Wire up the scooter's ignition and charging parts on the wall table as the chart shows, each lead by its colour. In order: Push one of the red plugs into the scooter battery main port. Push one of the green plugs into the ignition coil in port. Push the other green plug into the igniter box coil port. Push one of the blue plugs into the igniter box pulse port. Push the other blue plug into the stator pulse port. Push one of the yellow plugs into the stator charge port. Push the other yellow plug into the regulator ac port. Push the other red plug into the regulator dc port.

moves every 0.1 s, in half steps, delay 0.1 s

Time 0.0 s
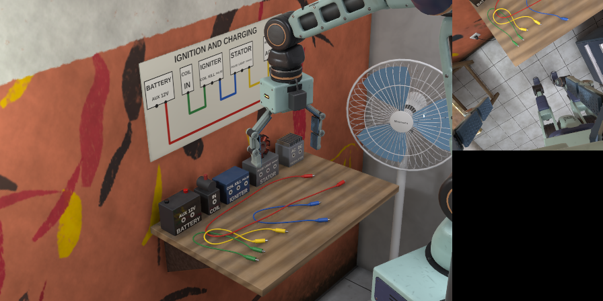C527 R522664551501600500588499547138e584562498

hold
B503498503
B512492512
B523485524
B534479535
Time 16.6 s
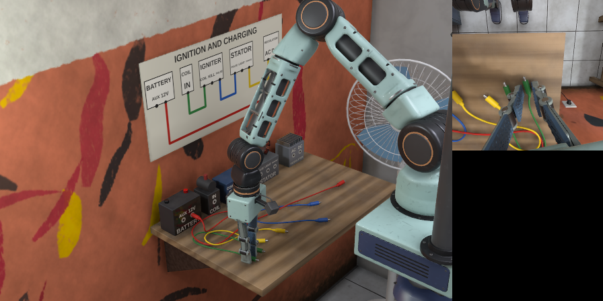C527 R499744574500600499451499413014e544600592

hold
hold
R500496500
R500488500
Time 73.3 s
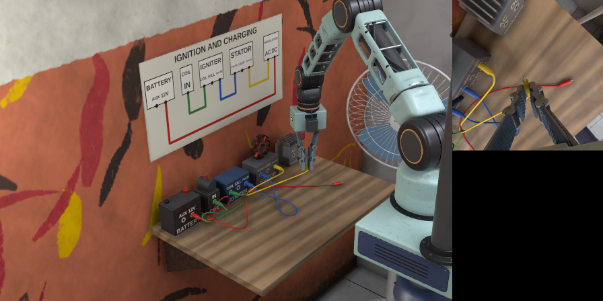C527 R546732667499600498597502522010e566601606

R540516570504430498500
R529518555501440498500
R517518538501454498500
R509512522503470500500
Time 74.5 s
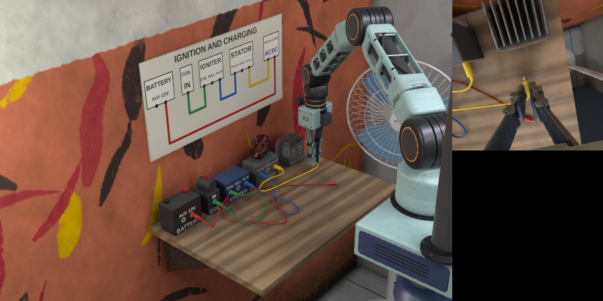C527 R553737682500600500569500572010e576613616

R471500528
R465500533
R466502532
R473500525
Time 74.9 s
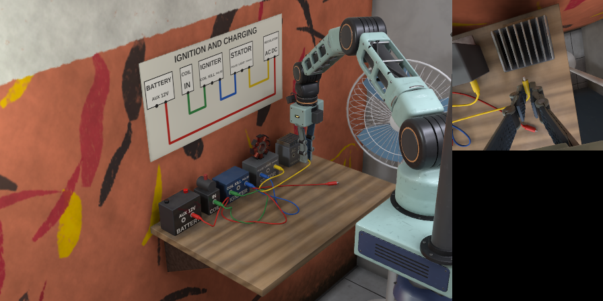C527 R547737688500600499569500572010e573619618

R480500520
R482500517
R484500515
R479500521
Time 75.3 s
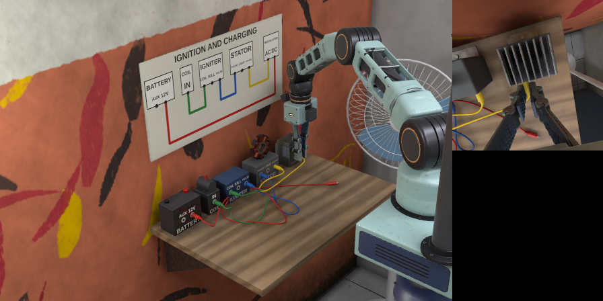C527 R544737691501600498569501572010e570626620

R475500526
R471500528
hold
R477498523
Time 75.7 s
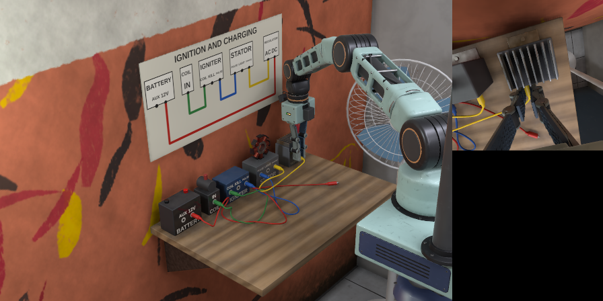C527 R543738692502600497570501572010e569631620

R483498520
hold
hold
R494498508
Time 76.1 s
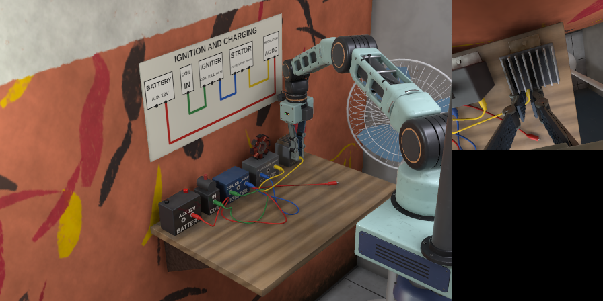C527 R542738693502600497569501572010e568631620

R500498503505500504510
R502498501503500502508
hold
R501500498500500500500
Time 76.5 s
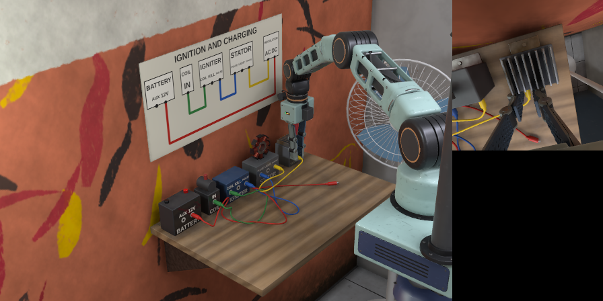C527 R542737694500600499569500572018e569629620

hold
R501500498
R504502495
R506502495
R506502495
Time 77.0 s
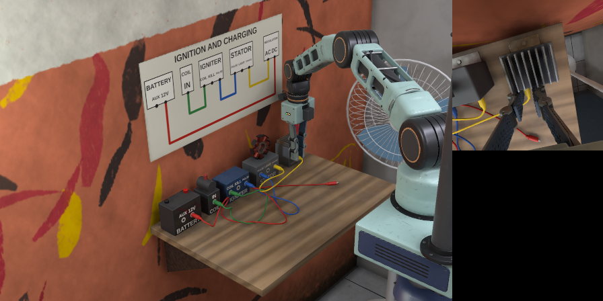C527 R542738693500600499569500572018e569628620

hold
hold
hold
R500500500500500500482
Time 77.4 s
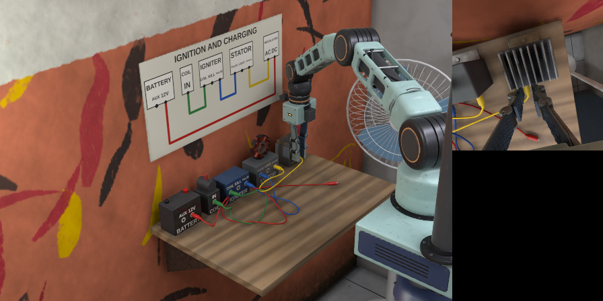C527 R543738692500600499569500572018e570627620

hold
hold
hold
hold
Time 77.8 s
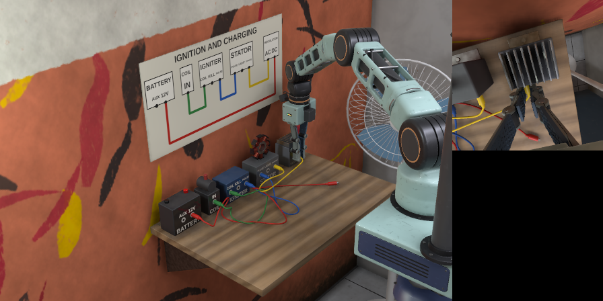C527 R543738692500600499569500572010e570627620

hold
hold
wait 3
R494498508
R489498514
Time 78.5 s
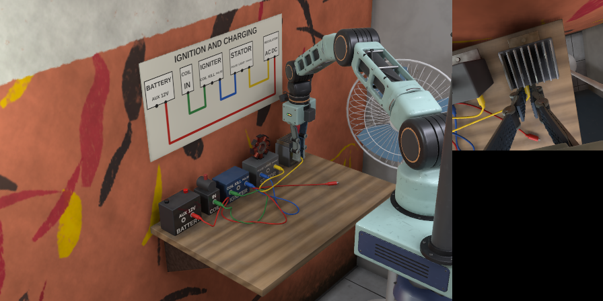C527 R543738692500600499569501572010e570627620

R481500521
R475500526
R475500526
hold
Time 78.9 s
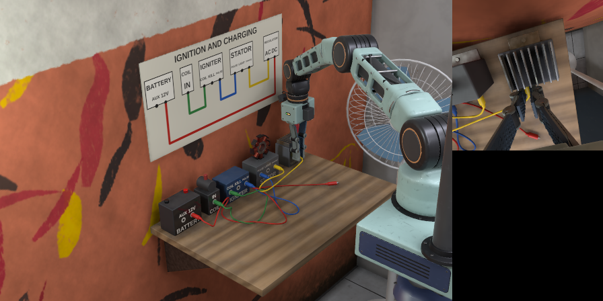C527 R542738693502600496569501572010e568632620

hold
hold
R490498513
R499498504508500503517
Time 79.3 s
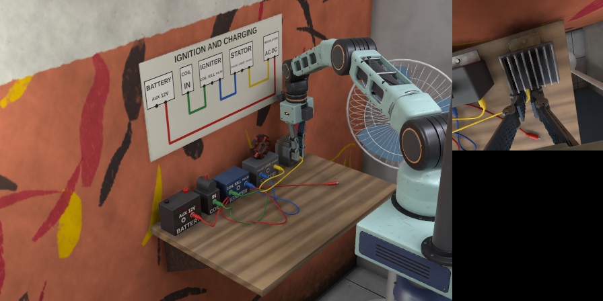C527 R542738693502600496569501572010e568633621

R502498501
R504498498503500502500
R504498495
R502490497
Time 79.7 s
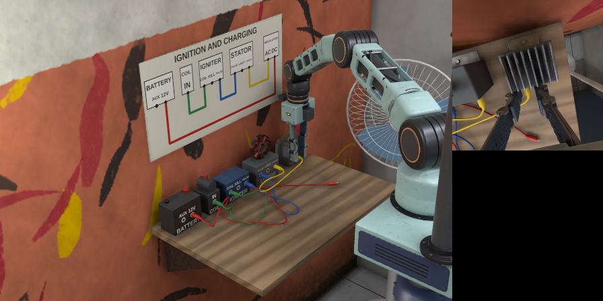C527 R543738693501600499569500572027e569628620

R509476492
R516464485500502500500
R520460480500508500500
R520466477500520500500
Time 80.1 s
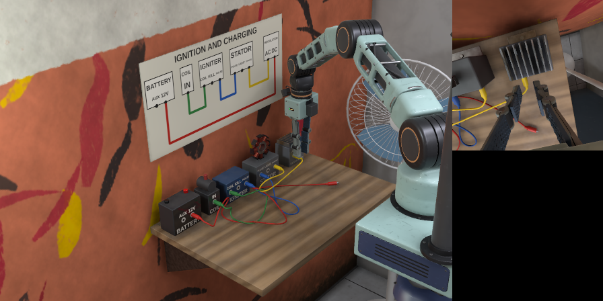C527 R545732691500600500570500571027e571621618

R521478473498544499500
R523490470498566499500
R525498464500586500500
R530500457500600500500
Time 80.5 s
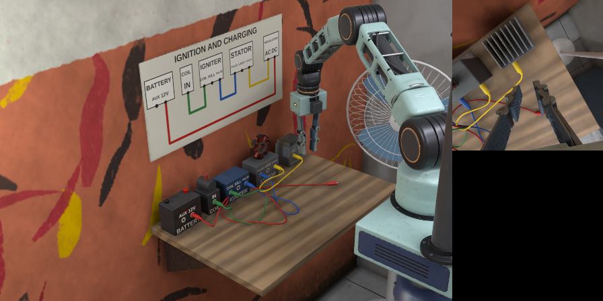C527 R550728684501600500592499539027e571611614

R532500454500606500500
R533500457500606500500
R534504455500608500500
R532508454500606500500
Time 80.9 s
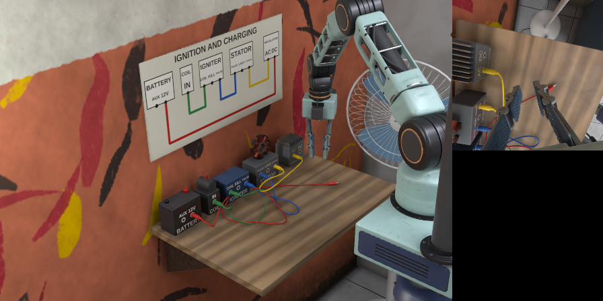C527 R557728675500600500592500461027e568603608

R531512456498606499500e486482482
R530516460497600500500e485490486
R525516467500584500500e481496488
R518514473498566499500
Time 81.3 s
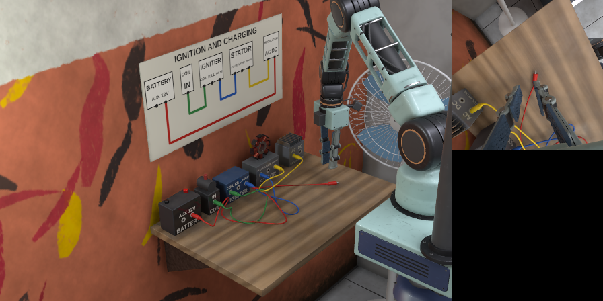C527 R564731665500600499539499408027e564598604

R511510486498542499500
R505506494500520500500
R502502497500506500500
hold
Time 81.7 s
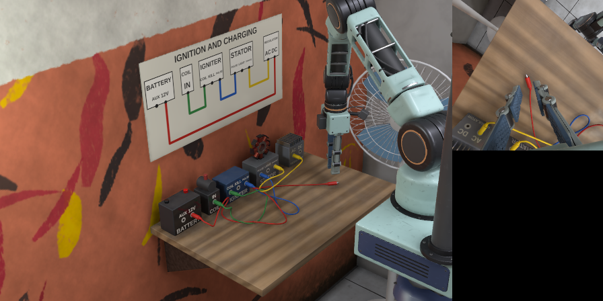C527 R566733662500600499513499401027e562598602

hold
hold
R497504500
R494510501
R491524498
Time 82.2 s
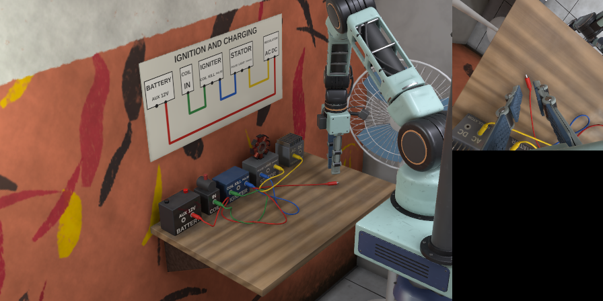C527 R566733662501600499513499401027e562598603

R490538497
R491546498
R497544500
R500530500
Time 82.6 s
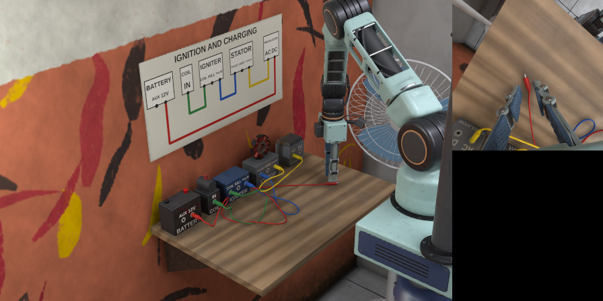C527 R564740662501600499513499401027e560603605

R500516500500500500473
R498508499
hold
hold
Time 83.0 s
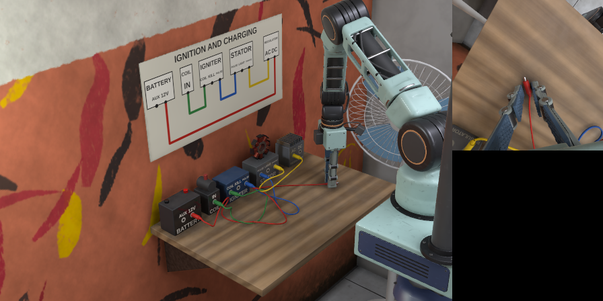C527 R564745662501600499513499401013e560606607

R499500502
hold
hold
hold
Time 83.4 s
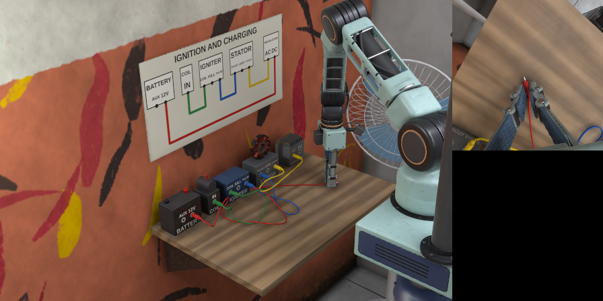C527 R564745662501600499513499401010e560606607

R500494500
R500486500
R500468500
R502454501500494500500
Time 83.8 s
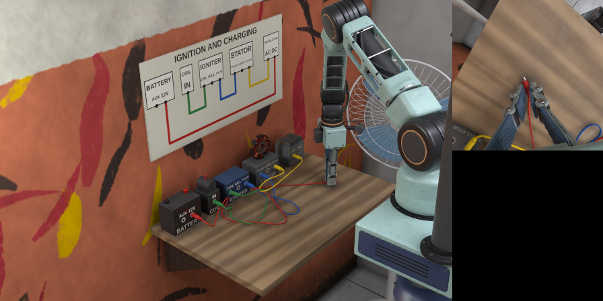C527 R564743662501600499513499401010e560605607

R501448506500480500500
R500454513500462500500
R497470523500438500500
R497488530500420500500
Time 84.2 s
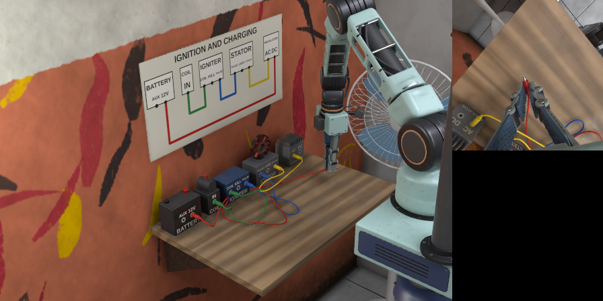C527 R564732664501600500534499406010e562599603

R498498536500408500500
R497500538500404500500
R497500538500402500500
R495502536500402500500
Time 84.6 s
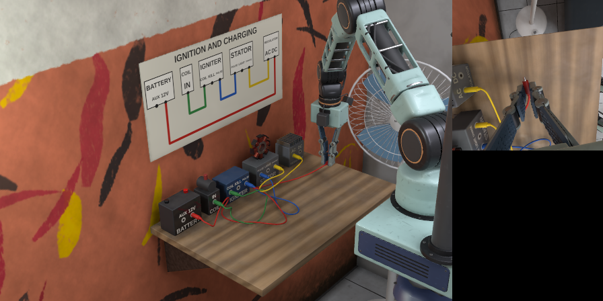C527 R563732672501600499587499450010e569601607

R497504538502402501500
R497510538502402501500
R497514538500404500500
R497520533500408500500
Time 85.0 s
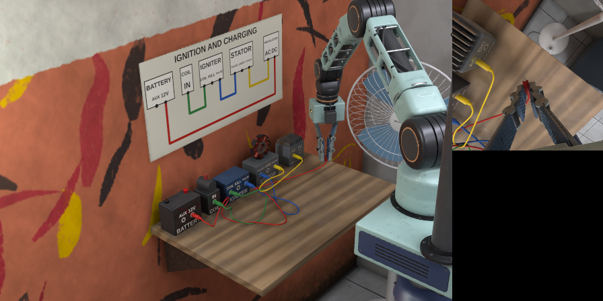C527 R562733680500600500598500522010e576606613

R499520527500422500500
R501516521500440500500
R501510516500462500500
R502504507503482500500
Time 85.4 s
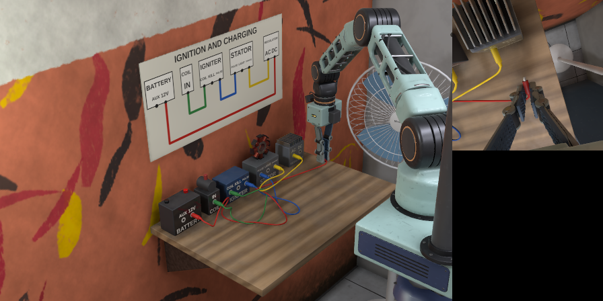C527 R561737685500600499573501569010e580614618

R503500502
hold
hold
R500500503498500499500
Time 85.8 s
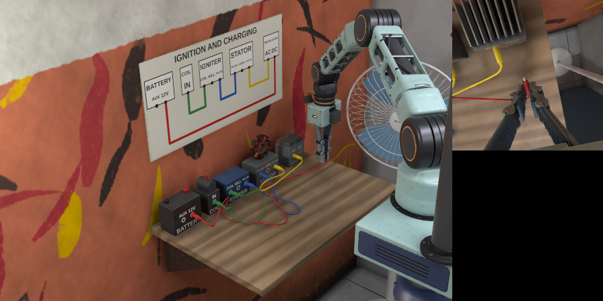C527 R561737686500600500569500572010e581615618

R496500509
R483502520
R474502528
R470500533
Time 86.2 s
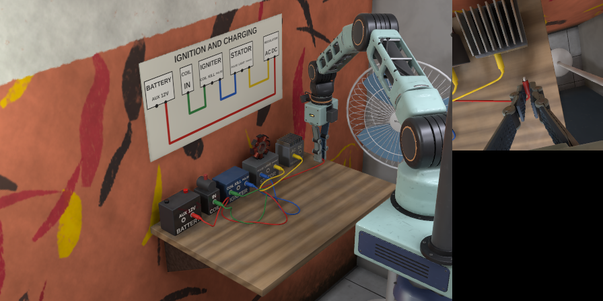C527 R558737689500600499569501572010e580618619

R469500531
R477500523
R488500513
hold
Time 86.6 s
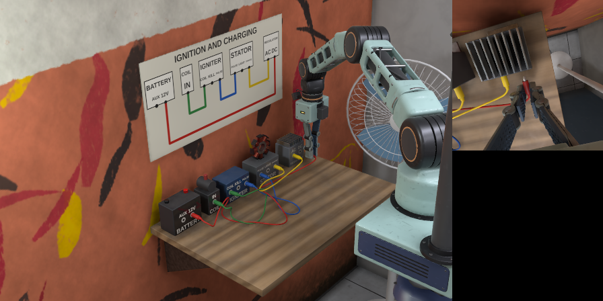C527 R553737695501600499569500572010e576626621

hold
hold
R499500502
R495500504
R490500507
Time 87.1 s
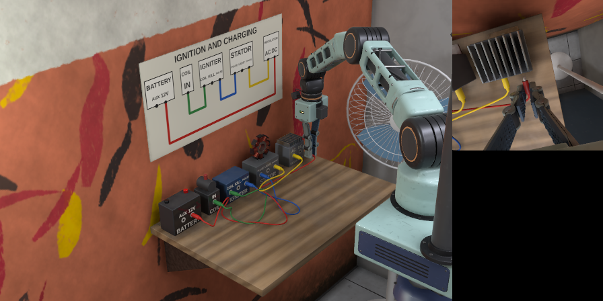C527 R552737695500600499569500572010e576627621

R483500512
R481500515
R482500517
R480500520
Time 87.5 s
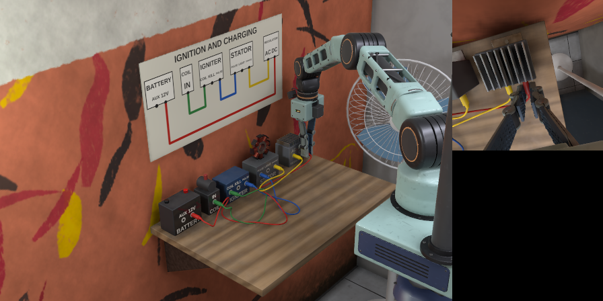C527 R550737697501600499569500572010e574631622

R476500525
R472500527
R472500527
hold
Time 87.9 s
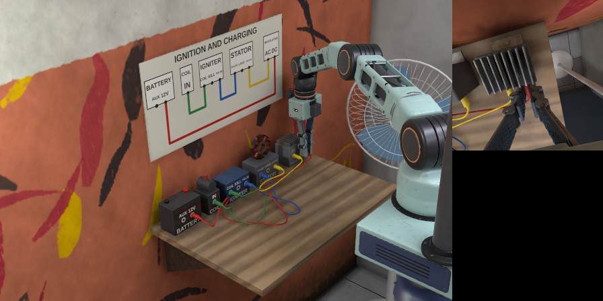C527 R549737698503600496569501572010e572638623

hold
hold
R485498516
R491498508
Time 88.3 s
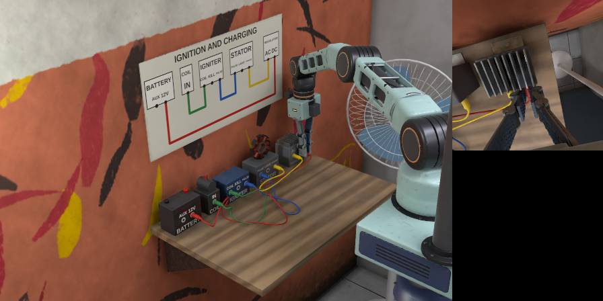C527 R549738698503600496569501572010e571639623

R498498503
R502498497
R504498495
hold
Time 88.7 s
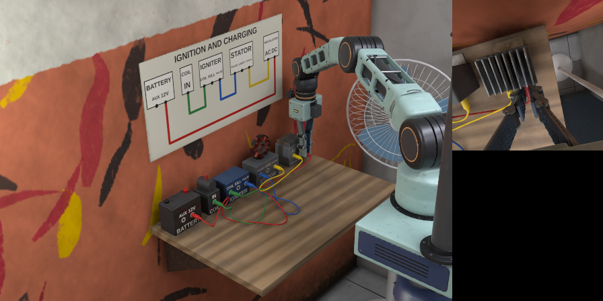C527 R549738698500600499569500572010e573632622

hold
hold
R503500500
R504500498
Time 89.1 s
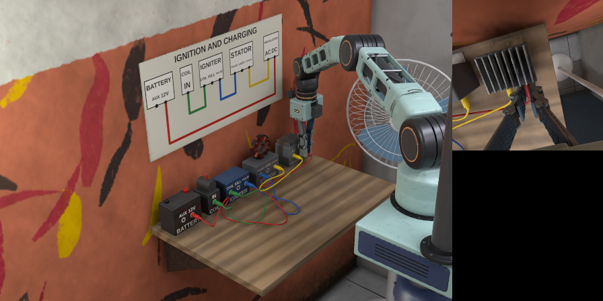C527 R549737698500600499569500572010e574631622

R508498493
R509498492
R509498494
R505500496
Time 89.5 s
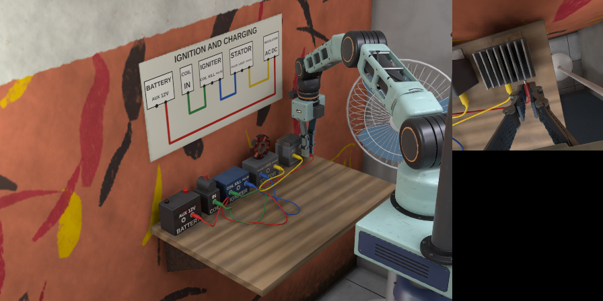C527 R551737696500600499569500572010e574629622

R504500498
hold
hold
hold
R499500502
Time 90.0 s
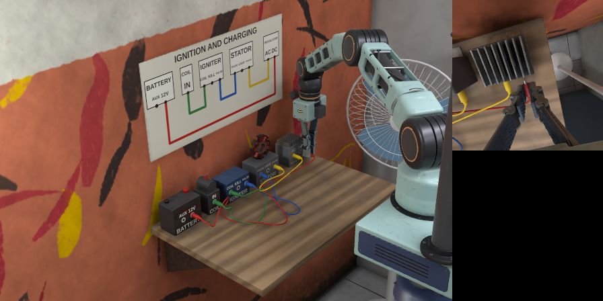C527 R551737696500600499569500572010e575628621

R496500505
R493502510
R492502511
R489502514
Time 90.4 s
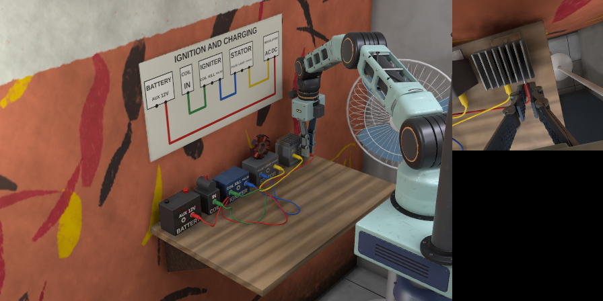C527 R550737697500600499569500572010e574630622

R488500513
R486500512
R482500517
R481502518
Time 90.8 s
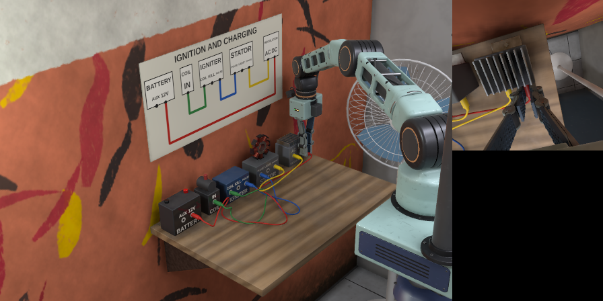C527 R549737699502600497570501572010e573635622

R480502520
hold
hold
hold
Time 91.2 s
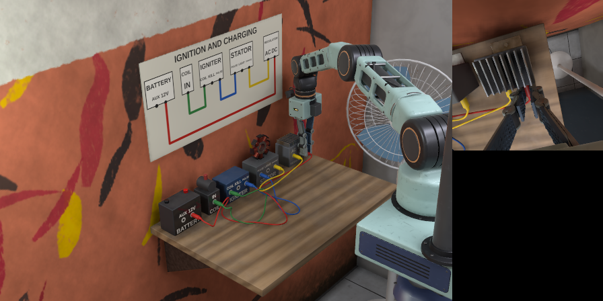C527 R549737699502600496570501572010e572638623

R486502515
R492502507
R499500502
R502500497
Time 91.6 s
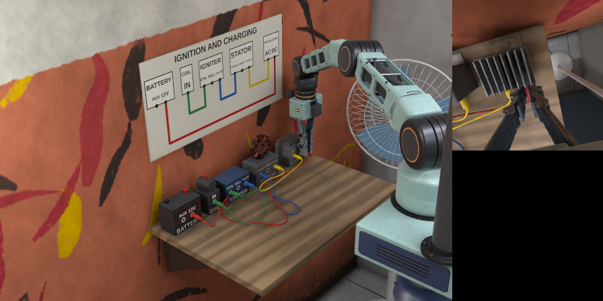C527 R549737699501600498569500572010e573635622

R504500495
hold
hold
hold
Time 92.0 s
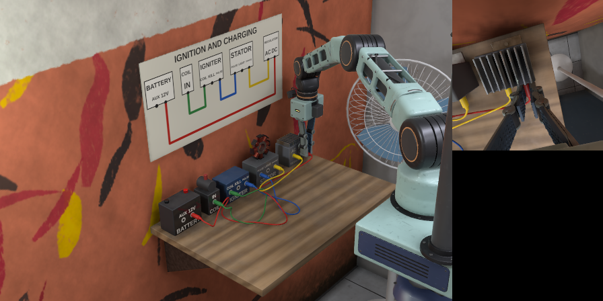C527 R550737698500600499569500572010e574631622

R503500500
R502500497
R505500494
R507500490
R508498493
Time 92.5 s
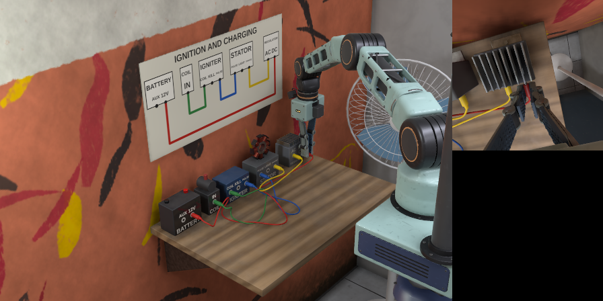C527 R550738697500600499569500572010e574630622

R504500495
hold
R500500500
hold
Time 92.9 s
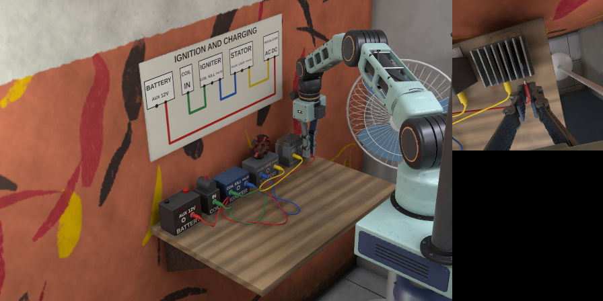C527 R551737696500600499569500572010e575628621

hold
R499500502
R496500502
R490500503
R485500506
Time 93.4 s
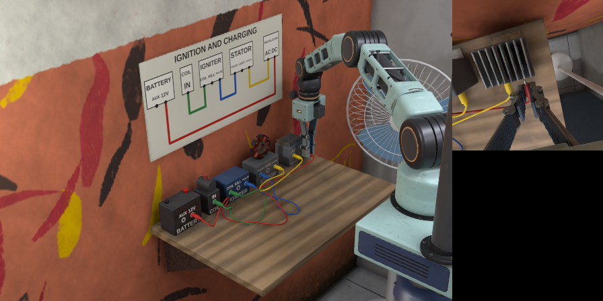C527 R550737696500600499569500572010e575629621

R484502511
R486502512
R487500510
R485500514
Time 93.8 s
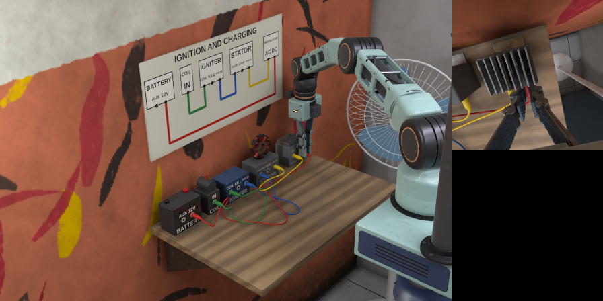C527 R548738698501600498570500572010e573633622

R481500516
R482500514
hold
hold
